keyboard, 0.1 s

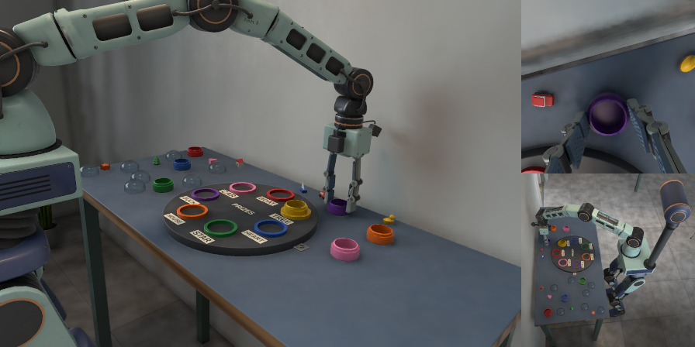R 208 379 919, 0 100 1, 68 1 -73, 53. Base. Camera 412, 1 33 94, 100 -4 0

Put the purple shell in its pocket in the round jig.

> a1 r4 x10
